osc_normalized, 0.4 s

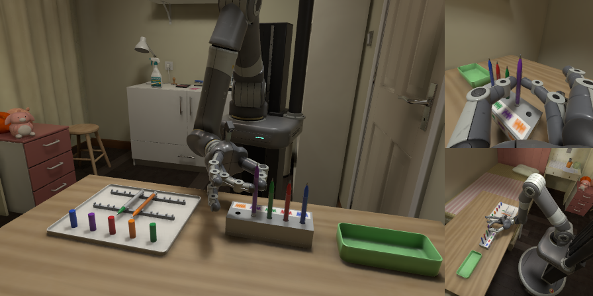R 561 220 120, 59 80 -9, 80 -60 0, 6, tips 0 -16 175, 30 95 176, 0 14 177, -30 95 176. Camera 1128 422 406, -85 -42 -32, -45 89 2

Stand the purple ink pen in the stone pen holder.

[0.001, 0.002, -0.166, 0.000, 0.000, 0.000, 1.00, 0.000, 0.000, 0.000, 0.000, 0.000, 0.000, 0.000, 0.000, 0.000, 0.000, 0.000, 0.000]
